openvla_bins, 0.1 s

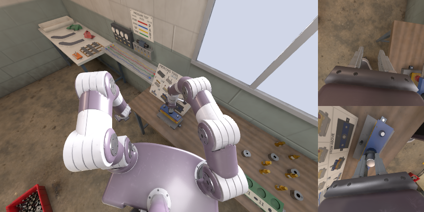R 92 25 879, 1 54 84, -10 84 -54, 24. L -255 76 798, -29 25 92, 72 -58 38, 44. Base. Camera 904, 0 -54 -84

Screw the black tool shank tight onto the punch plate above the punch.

128 128 128 128 151 164 1 128 128 128 128 128 128 120 128 128 128
